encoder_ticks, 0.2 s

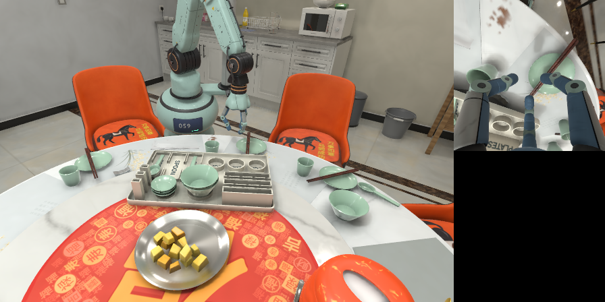R joints -32 14 126 -11 32 -36, 300 200 100, 1 0 -100, 22 97 0, 44, tips 0 -30 147, 26 15 147, -26 15 147. Torso joints 205. Base. Camera 1200 28 569, -83 12 -54, 13 99 2
1683,2202,3485,1920,2408,1640,44,0,-30,147,26,15,147,-26,15,147,205,0,0,2048

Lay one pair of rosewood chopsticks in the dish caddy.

1604,2234,3471,1906,2401,1734,44,0,-30,147,26,15,147,-26,15,146,205,0,0,2048
